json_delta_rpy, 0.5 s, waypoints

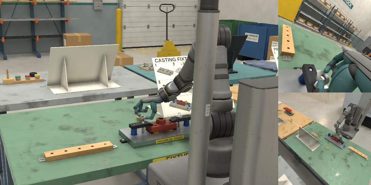R 415 86 88, -2 34 -94, 68 70 24, 12, tips 14 22 91, 14 55 92, 5 38 54. Base. Camera -764 694 578, 86 -43 -28, -44 -90 2

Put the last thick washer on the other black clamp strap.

{"arm": {"position": {"x": 0.0, "y": -0.2, "z": -6.8}, "grip": 0.08, "thumb": {"thumb_x": 0.4, "thumb_y": 3.8, "thumb_z": -1.0}, "index": {"index_x": 0.9, "index_y": -5.1, "index_z": -2.6}, "middle": {"middle_x": 0.0, "middle_y": 0.0, "middle_z": -0.1}}, "base": {"forward": 0.0, "left": 0.2, "turn_left": 0.0}}
